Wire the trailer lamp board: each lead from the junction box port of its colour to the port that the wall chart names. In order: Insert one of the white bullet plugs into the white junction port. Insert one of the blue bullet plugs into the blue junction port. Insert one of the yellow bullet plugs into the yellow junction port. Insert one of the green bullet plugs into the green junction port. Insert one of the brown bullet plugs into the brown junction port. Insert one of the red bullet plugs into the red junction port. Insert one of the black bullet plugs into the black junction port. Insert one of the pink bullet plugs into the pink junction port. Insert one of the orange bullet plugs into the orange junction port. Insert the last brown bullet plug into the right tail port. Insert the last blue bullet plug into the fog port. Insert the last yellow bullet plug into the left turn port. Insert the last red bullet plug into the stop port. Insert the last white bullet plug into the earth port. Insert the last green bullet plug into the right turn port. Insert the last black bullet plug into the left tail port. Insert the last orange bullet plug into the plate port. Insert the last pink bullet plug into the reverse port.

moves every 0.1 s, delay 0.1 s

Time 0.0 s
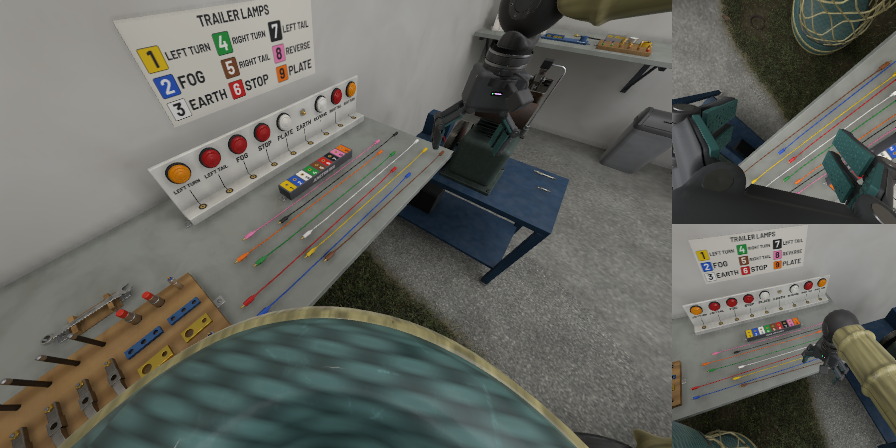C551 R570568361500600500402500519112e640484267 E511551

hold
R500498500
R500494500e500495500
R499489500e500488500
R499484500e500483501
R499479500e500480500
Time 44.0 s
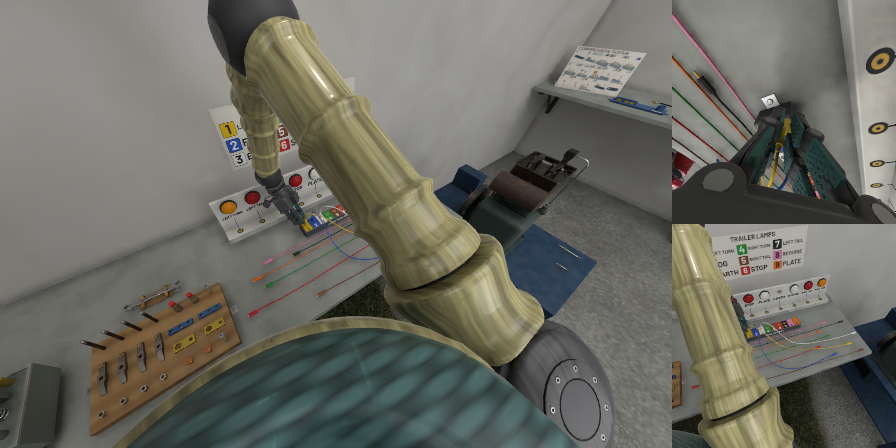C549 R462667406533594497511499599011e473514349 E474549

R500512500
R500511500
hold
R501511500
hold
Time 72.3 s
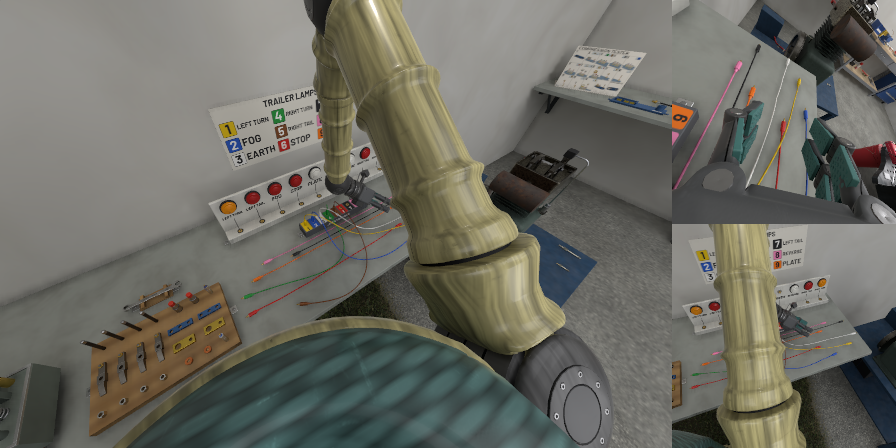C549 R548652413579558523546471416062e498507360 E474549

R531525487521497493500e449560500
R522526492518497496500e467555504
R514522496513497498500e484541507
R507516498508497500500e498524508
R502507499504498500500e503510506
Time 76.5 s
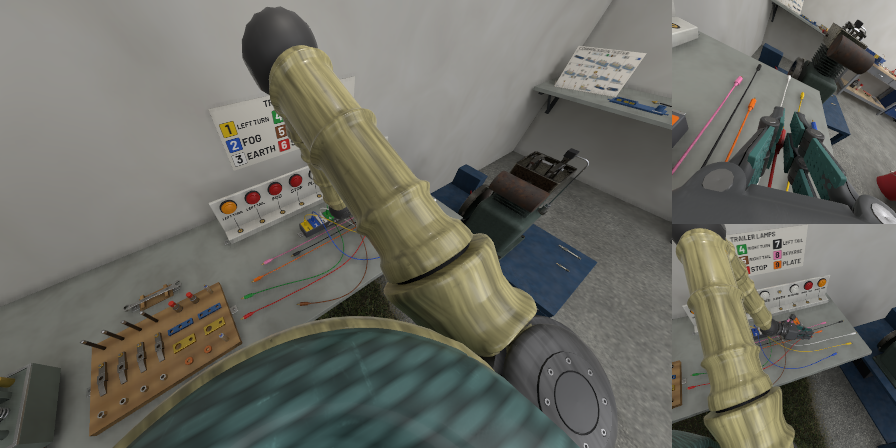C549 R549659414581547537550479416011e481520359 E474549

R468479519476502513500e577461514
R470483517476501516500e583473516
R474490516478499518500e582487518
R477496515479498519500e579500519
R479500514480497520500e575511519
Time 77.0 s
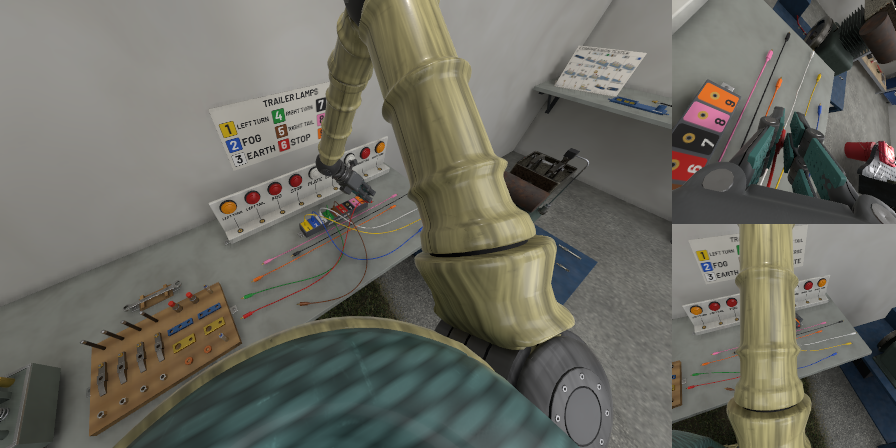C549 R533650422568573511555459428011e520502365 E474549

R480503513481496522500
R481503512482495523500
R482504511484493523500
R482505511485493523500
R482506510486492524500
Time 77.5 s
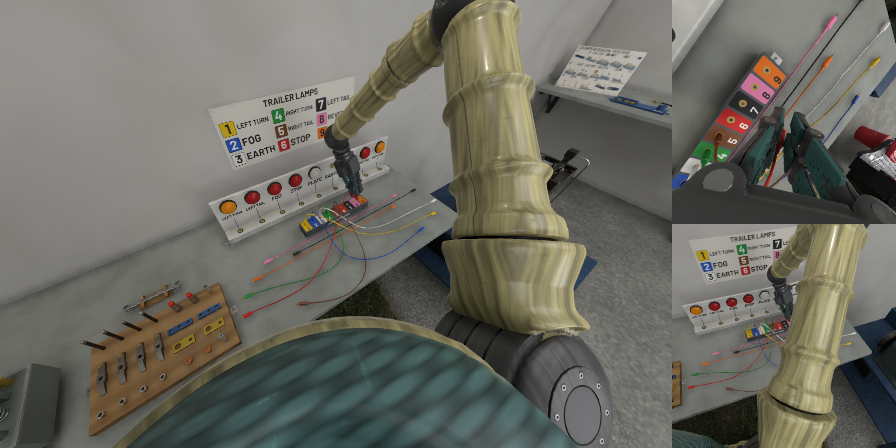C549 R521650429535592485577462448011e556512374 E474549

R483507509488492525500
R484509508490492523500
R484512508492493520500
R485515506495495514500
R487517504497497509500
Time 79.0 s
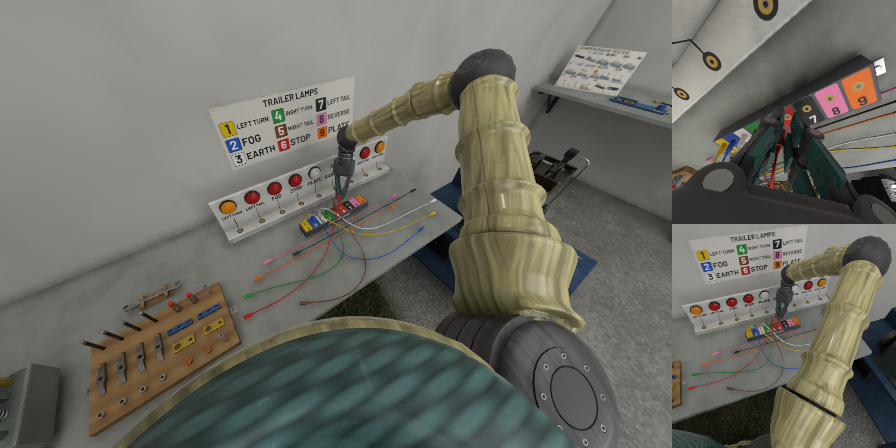C549 R506661436489592462596500472011e575540382 E474549

hold
R503506498500500501500
R505511497
R504512497
R501509499
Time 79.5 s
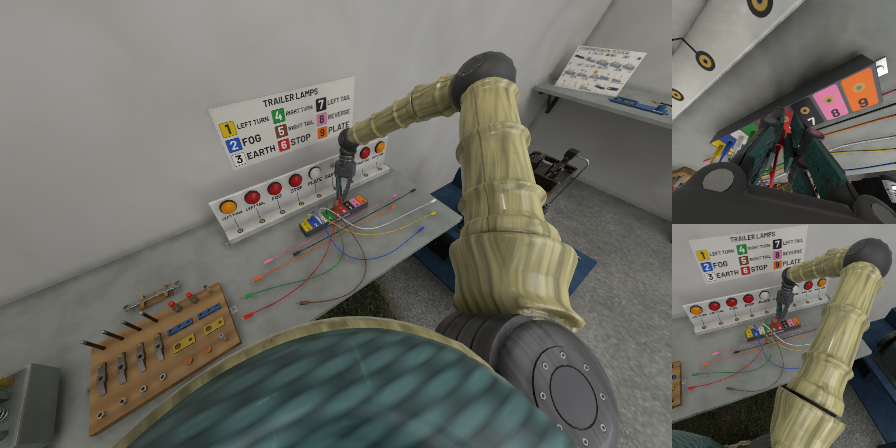C549 R507664436488592462596501472011e576541383 E474549

R500507500
R500506500
R500508500
R500510500
R500511500
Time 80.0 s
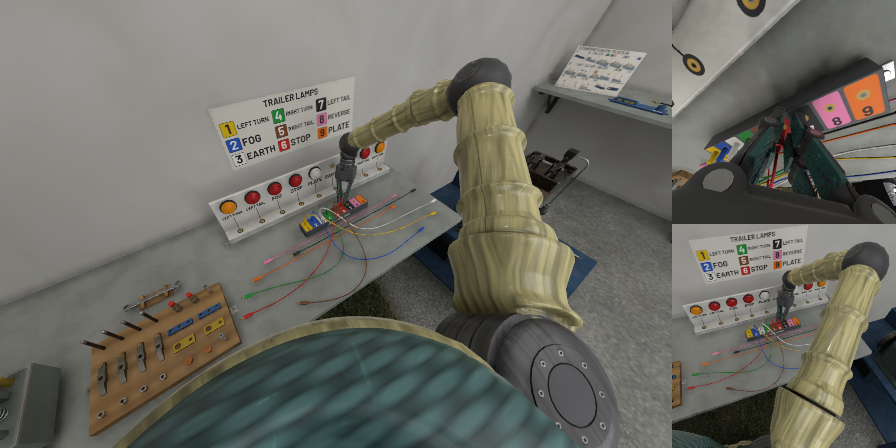C549 R508668436488592462596501472011e575544384 E474549

R500511500
R500511500
R501512500
hold
hold
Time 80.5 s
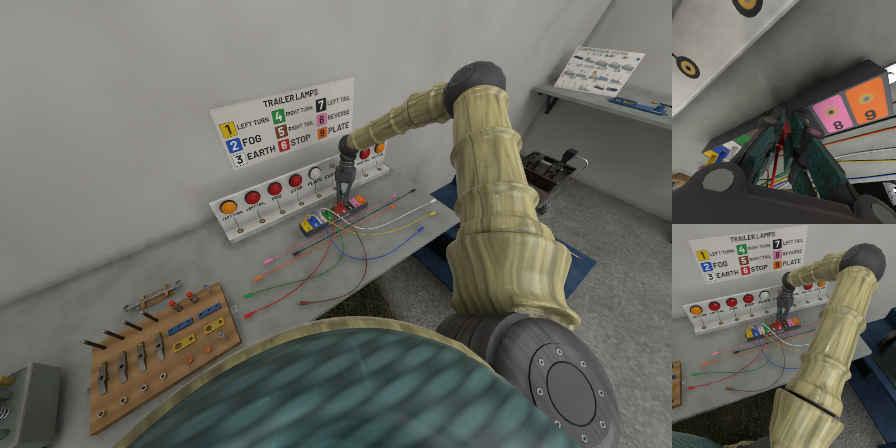C549 R507669437489592462596500472011e574545385 E474549

hold
R501507500
R501502500500499500511e506502499
R501501500e506502499
Re501501500
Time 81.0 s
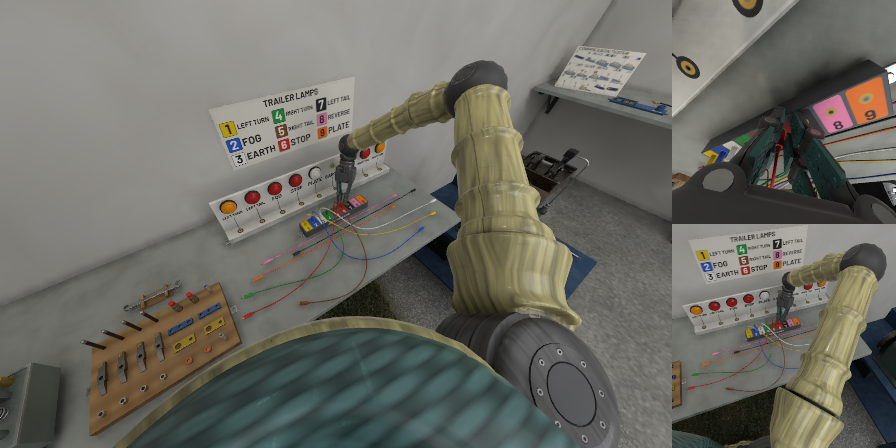C549 R508669436489592462596500472013e575545384 E474549

R501501499
R500500499
R500496500
R500490500
R502480500501501499500
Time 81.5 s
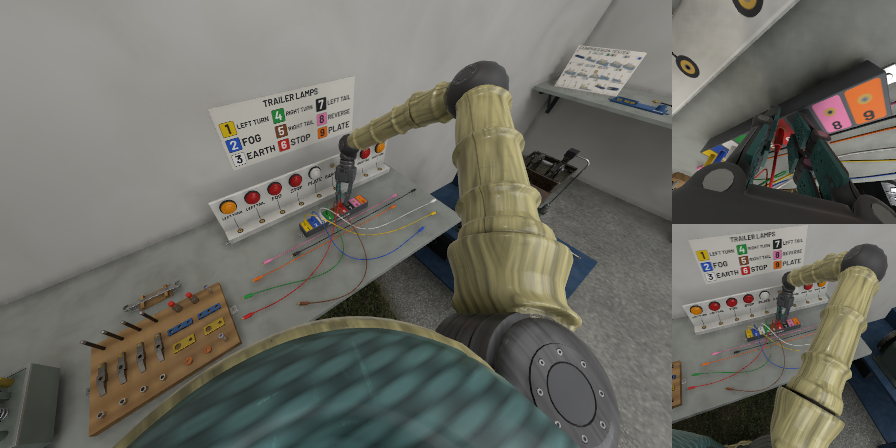C549 R508669436489592462596500473022e575545383 E474549

R505473501503502497500
R512470504505505492500
R519471507508507488500
R524475510511508484500
R529479511513510480500
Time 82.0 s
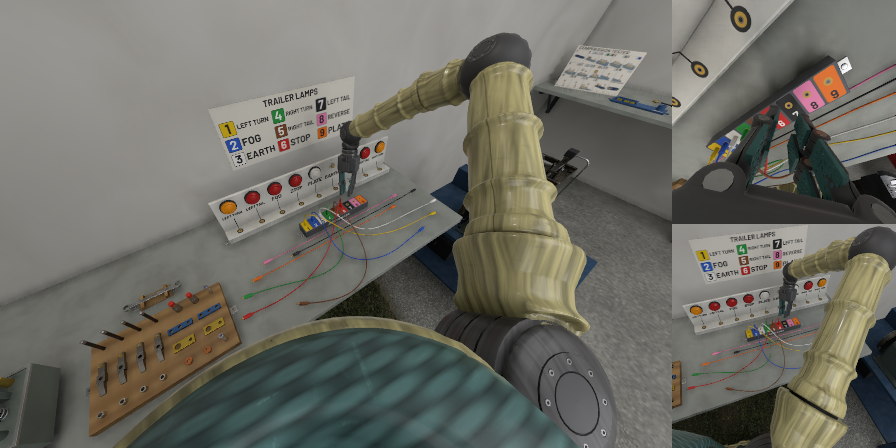C549 R513655438496595470594493466022e577531379 E474549

R532481512515510479500
R533484511516509478540
R533489511517509478500e460469490
R533494512517508479500
R536500512518507479500
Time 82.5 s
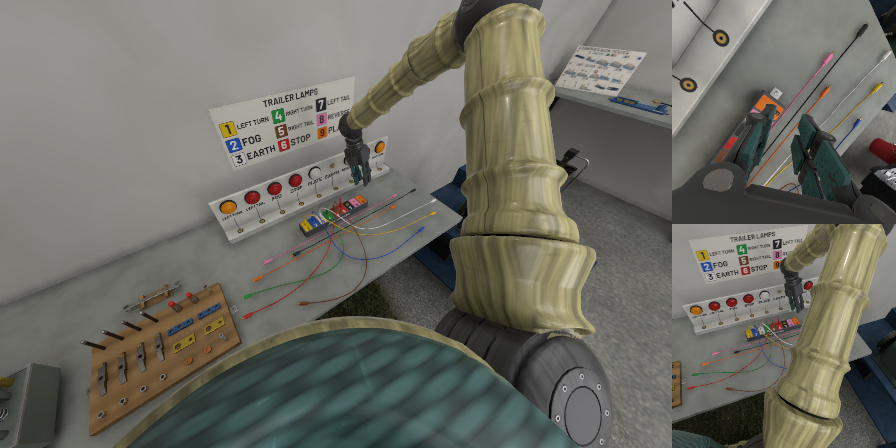C549 R531646444530595495578472444043e562511373 E474549

R539505511518507479500
R541508512519506480500
R544509513520505480500e440511502
R548511514521504482500e442519504
R550512514522502484500e444528505
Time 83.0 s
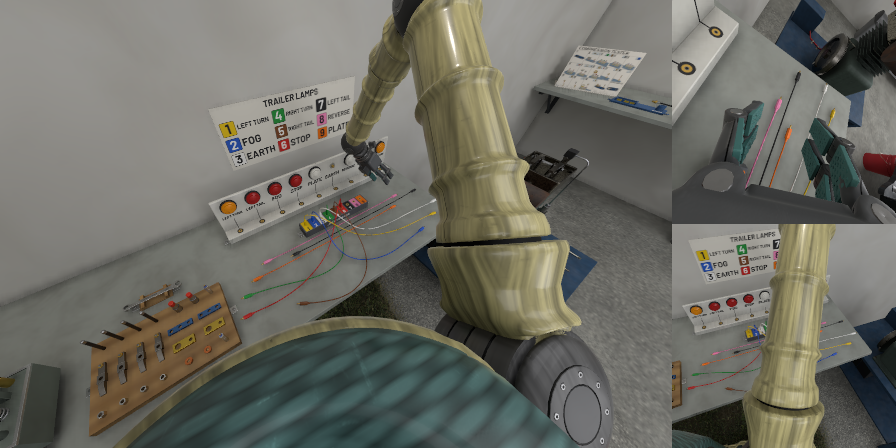C549 R550648450560578516560469427062e533509372 E474549

R552512514521500485500e450536507
R553513515520499487500
R550516514519497490500
R544521512518496493500e476550512
R533524509514495496500e488546512
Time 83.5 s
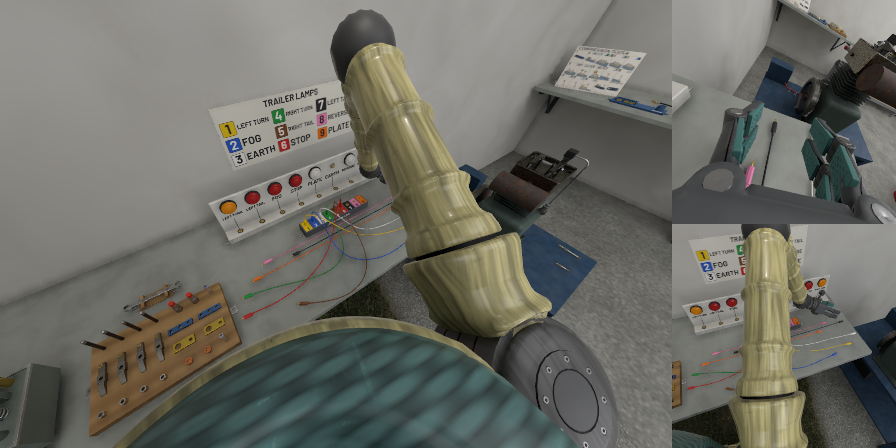C549 R581655459578546542552487416062e510528376 E474549

R523524506511494498500e494540510
R513520502507495499500e497530507
R505514500504496499500e499518504
R501506500
hold
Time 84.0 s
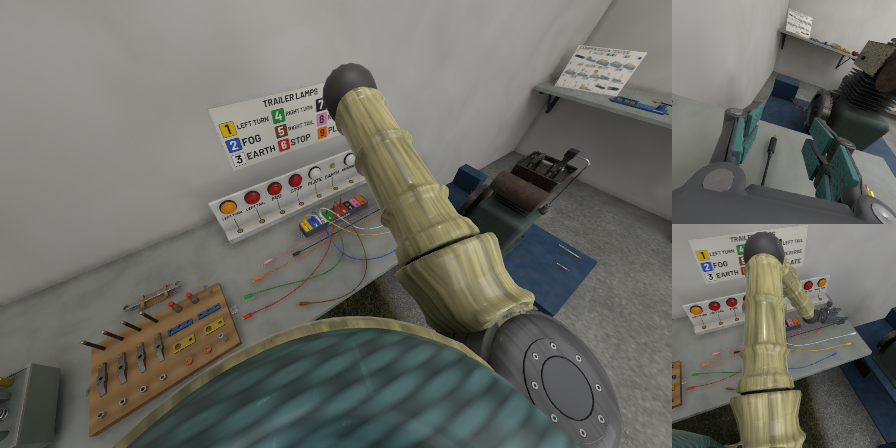C549 R592666463576534555559500419062e507546380 E474549

R500500500
hold
hold
R501503501500501500460
R502508503500502500460
R503514506500503500460
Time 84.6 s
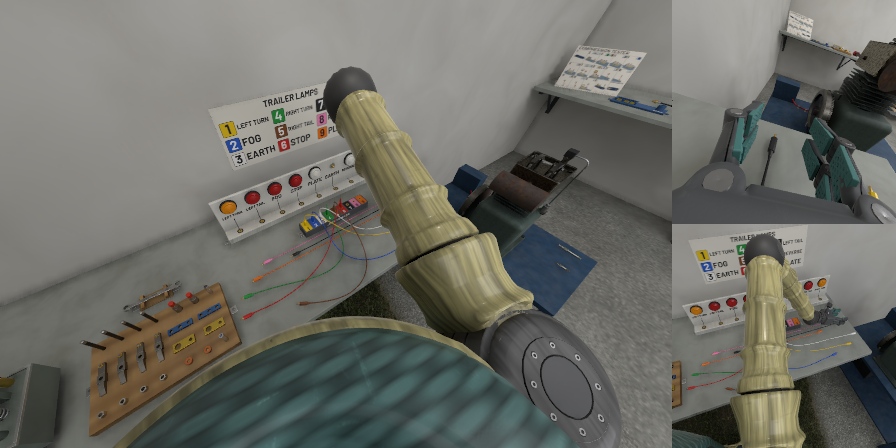C549 R593667463576534556559500419061e507547381 E474549

R504518507500504500473
R504517504500503500500
R502513502
R500509500
R499505500
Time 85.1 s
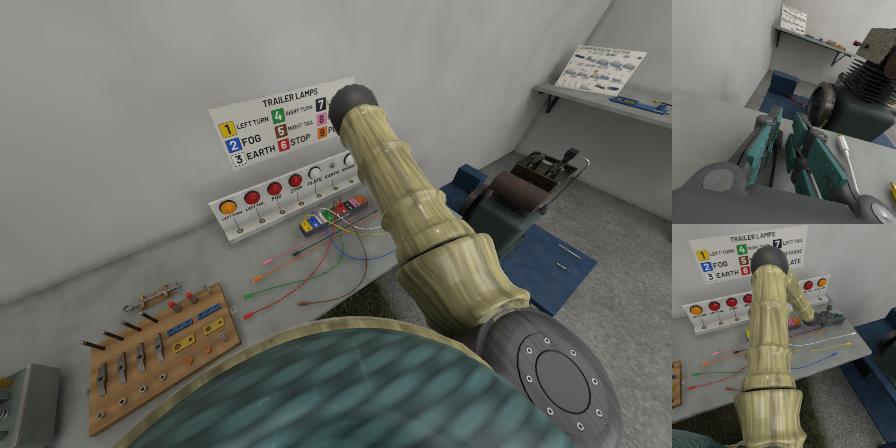C549 R595675466579534551555500416017e510556383 E474549

hold
hold
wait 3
R498501499
R498501499500501500492
R498500499500500500483
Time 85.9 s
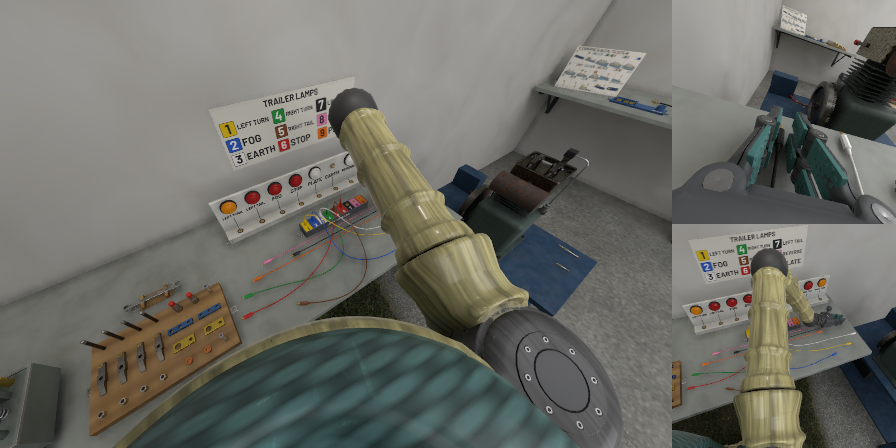C549 R595676466579533552555500416017e510557384 E474549

R498500499499500501500
hold
hold
R499496499
R497491498e501490499
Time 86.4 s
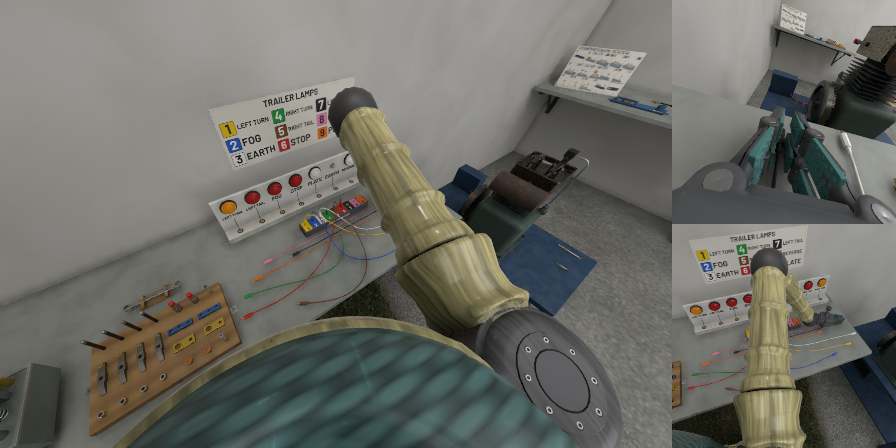C549 R594676466579534551554500416011e509557384 E474549

R490483496498501500500e498480496
R481476493495502501500e495470493
R469471490491502502500e495458489
R459469489487503504500e505449488
R453470487482504507500e517443487
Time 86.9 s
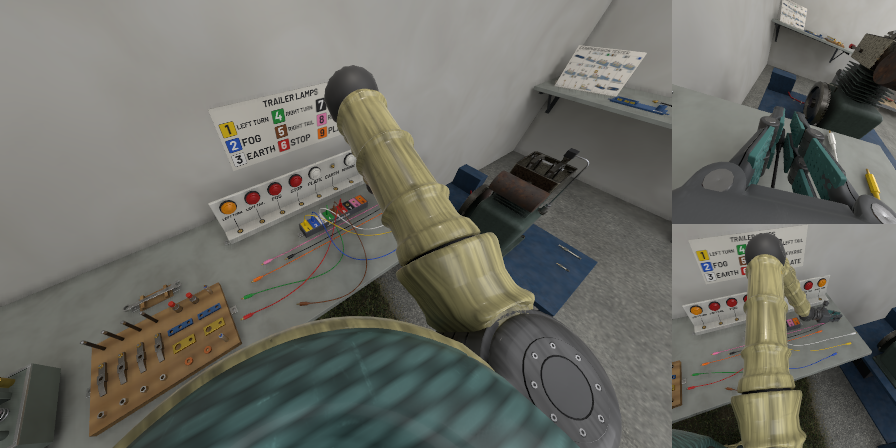C549 R586667463579539547553495415011e508543380 E474549

R450470486479503509500e531442488
R451472486478501512500e545446489
R453475487477500514500e553456491
R456482488477498516500e560469495
R459488489478496518500
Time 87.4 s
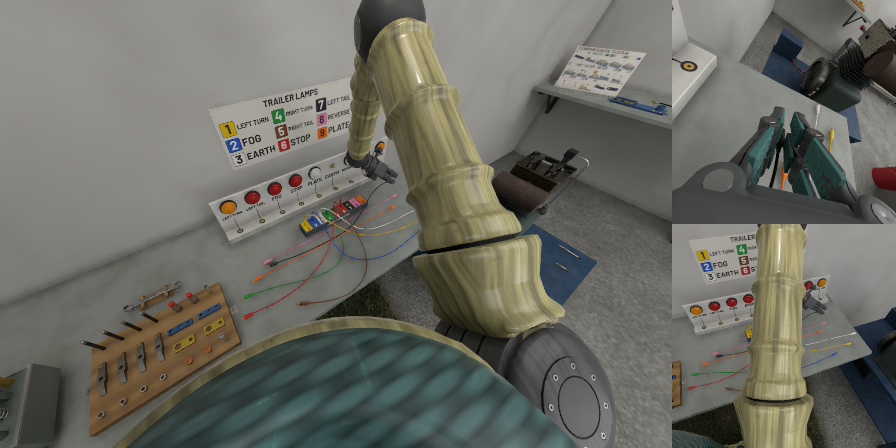C549 R560652455571566525554473420011e524515374 E474549

R463494490479495520500
R465499490480494520500
R467502490481493520500
R468503490482492521500
R470504490484491522500e553524506
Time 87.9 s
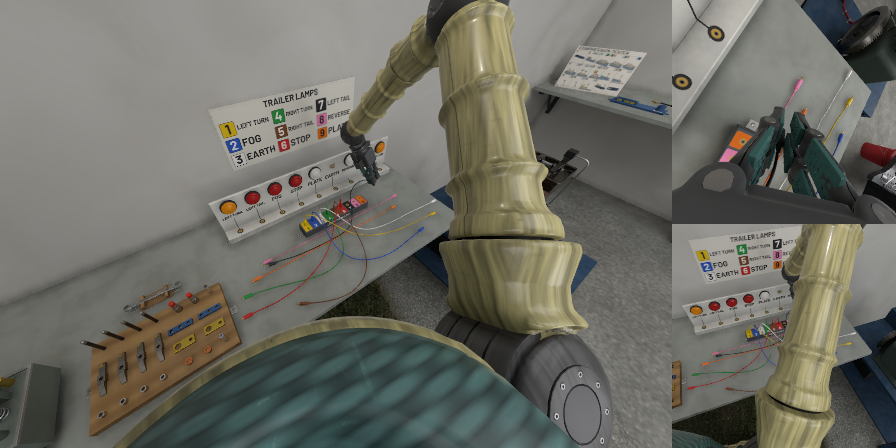C549 R541649450545589502570467437011e554512374 E474549

R471505491485490522500
R471506491485489523500
R471507490486489522500
R473510491489490519500
R476513491492492516500
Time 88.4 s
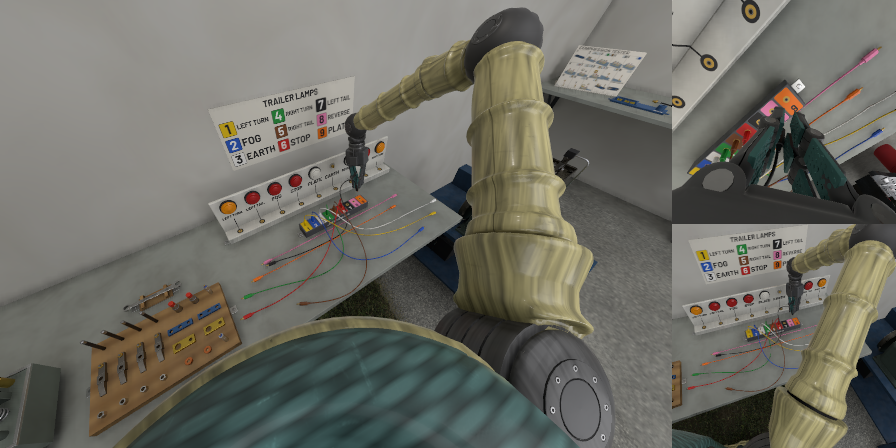C549 R523652444505597477592486463011e576527378 E474549

R481515492495495511500
R487515494497497506500
R492512497499499503500
R495508498
R498503498
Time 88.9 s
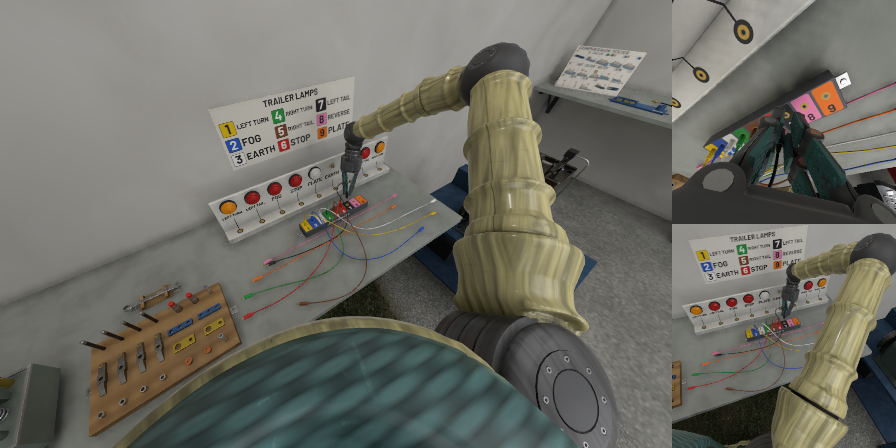C549 R514660441491594468596500472011e579537381 E474549

R499501499
hold
hold
hold
R503506498
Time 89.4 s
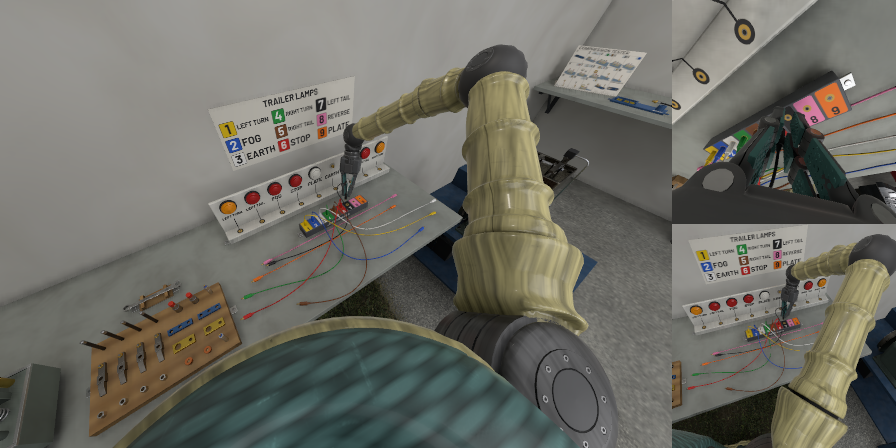C549 R513661441491594469596500472011e578538381 E474549

R506512497
R505513498
R502510500
R500507500500499500500
R499506500
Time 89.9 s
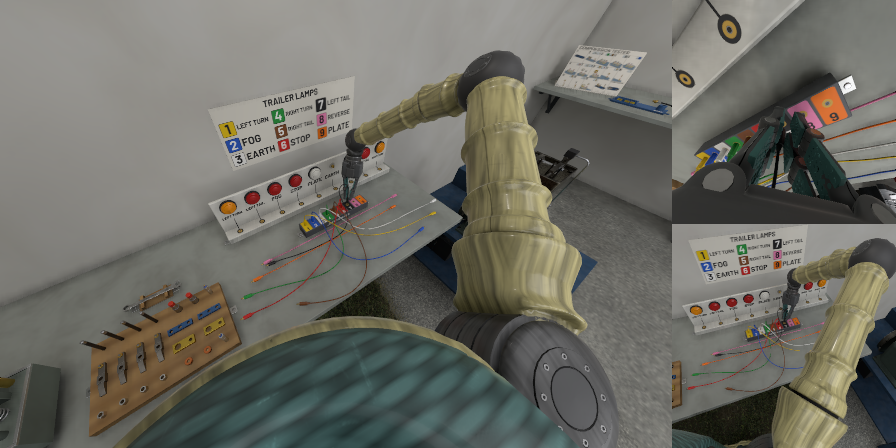C549 R515665440490594468596500472011e579541382 E474549

R499508500
R500511500
R500511500
R500513500
R500513500
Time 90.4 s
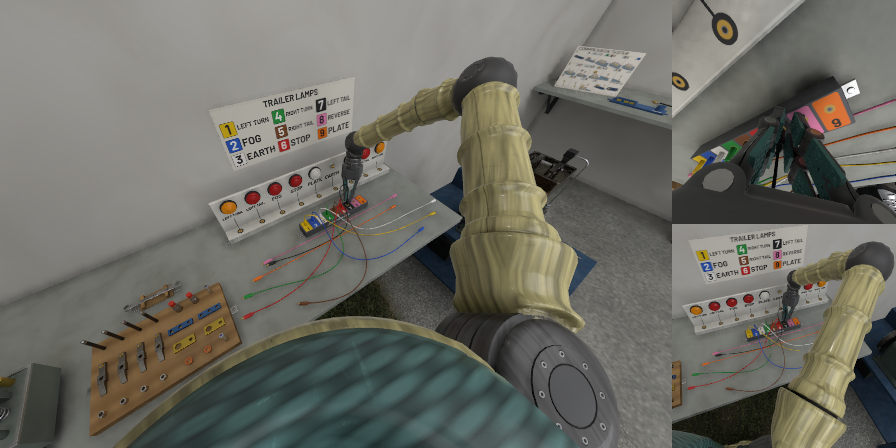C549 R515669441490594467596500473011e578543383 E474549

R500511500
R500512500
hold
hold
R500505500
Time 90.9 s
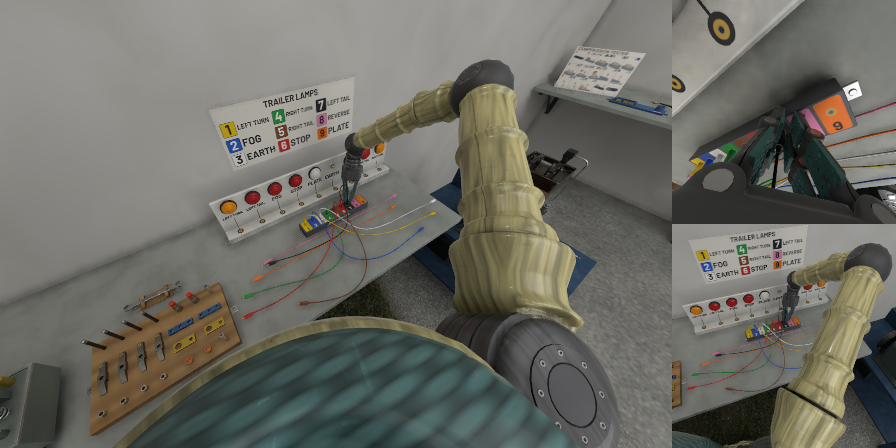C549 R515670441491594467596500473011e577544384 E474549

R500501500501501500511
R500500500
R501501499501500500500
hold
R500500499
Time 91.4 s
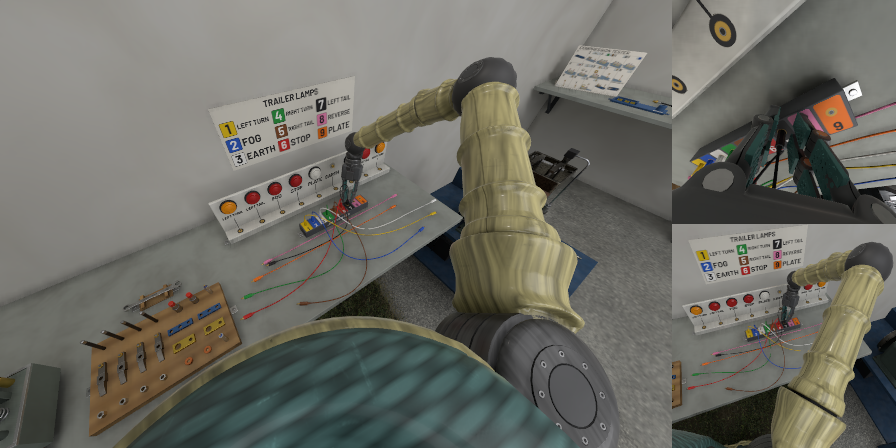C549 R515669441490594468596501473022e578543383 E474549

R500495500
R500489500
R501480500501501499500
R503473500502502496500e504482494
R507470501505504492500
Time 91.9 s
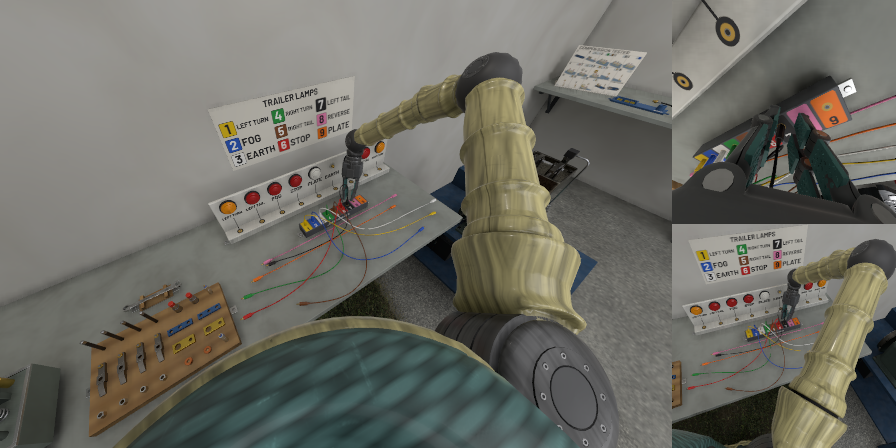C549 R515665441491595469596500472022e579540381 E474549

R511471504507506488500
R514474505510508483500
R516478505513509480500
R518481506515509479500
R520484506515509478540
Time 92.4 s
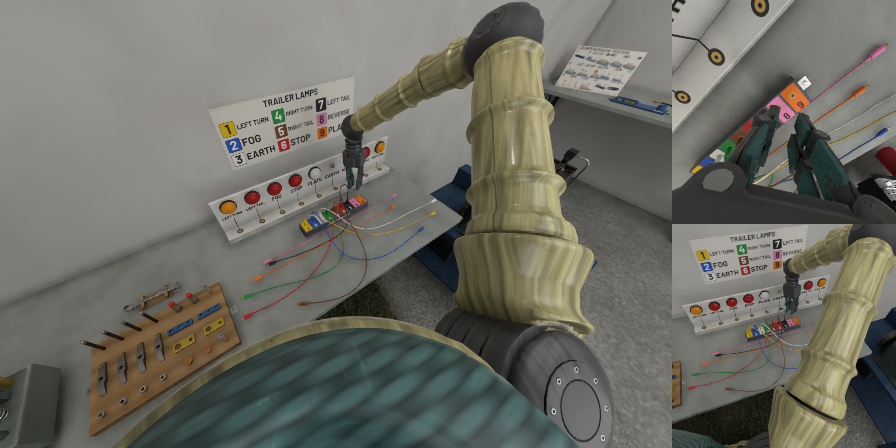C549 R522651443512598484589483459022e572521376 E474549

R521490505516508478500
R522496506517507479500
R524502506518507480500
R526507505519507480500e435497495
R529510505520505480500
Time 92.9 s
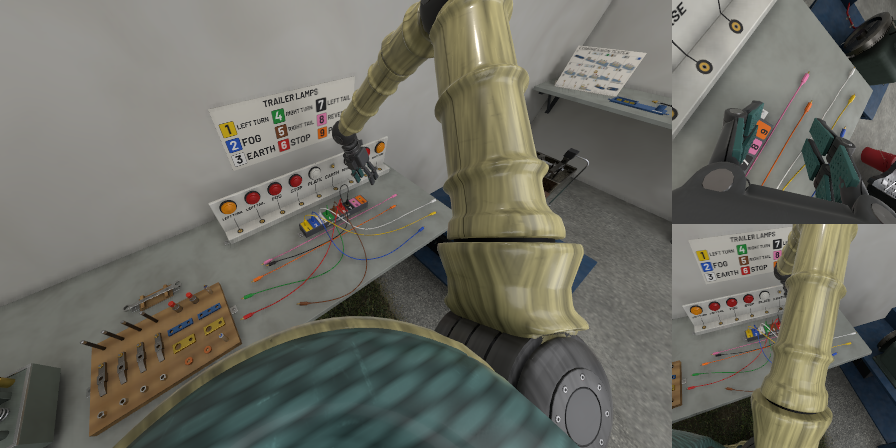C549 R533646446544589506573468440063e543506371 E474549

R532511507521504482500
R535512507522502484500
R537514507523500485500e431534498
R537519506524498487500e435544499
R534523506524496490500e442554501
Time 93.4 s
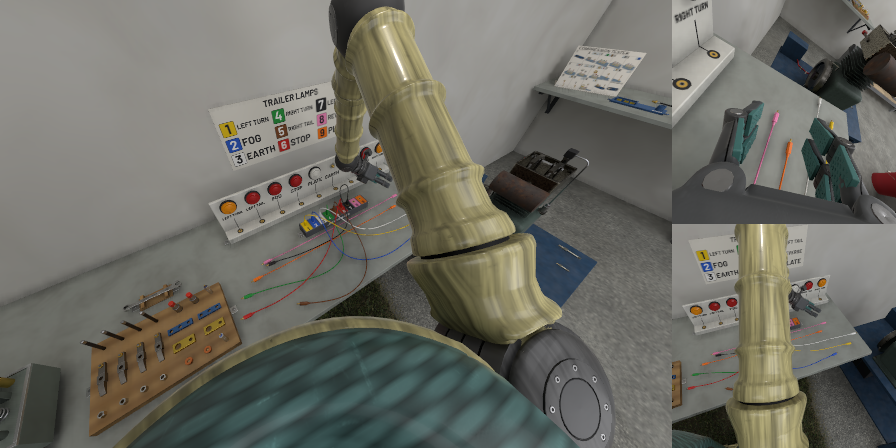C549 R553652450573559534556476421062e508515370 E474549

R527526504520494494500
R519526503517493497500
R512522500512494498500
R506516499507496499500
R502508500503498500500
